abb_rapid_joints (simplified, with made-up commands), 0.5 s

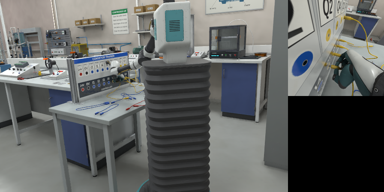R joints 16 42 46 -6 -62 131, 346 -754 863, 37 -32 -87, -65 -76 0, 0, tips 15 36 105, 19 56 107, 7 45 63, -10 43 56, -22 42 51. Torso joints 432. Base. Camera 235 1343 1256, -6 -97 -25, -100 8 -6
MoveAbsJ [15.7,42.1,45.7,-6.2,-62.2,131.5], v10, fine, tool0;
g_MoveTo 0.0;
Set_thumb [15.2,36.1,105.2];
Set_index [18.7,55.8,107.2];
Set_middle [6.8,44.9,62.5];
Set_ring [-9.8,43.3,55.8];
Set_little [-22.1,42.1,51.1];
Set_torso [431.8];
Set_base [0.0,0.0,0.0];

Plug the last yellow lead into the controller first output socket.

MoveAbsJ [20.0,41.5,40.2,-8.1,-59.5,130.2], v50, fine, tool0;
Set_thumb [21.8,61.3,87.2];
Set_index [24.7,31.6,88.9];
Set_middle [6.8,44.9,62.4];
Set_ring [-9.9,43.5,55.4];
Set_little [-21.7,42.2,51.2];
Set_base [0.0,-0.1,0.0];
